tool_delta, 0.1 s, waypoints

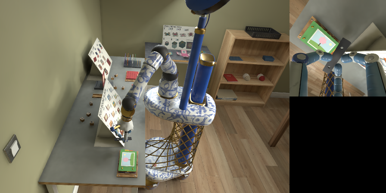R -66 906 828, -12 99 -4, -23 1 97, 21, tips 0 -22 133, 14 9 132, -13 9 132. Base. Camera 1060, 4 59 81, 100 -7 0

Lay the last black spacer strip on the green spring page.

R478426569498490519486t500504498i499498498m501497499 B500500500
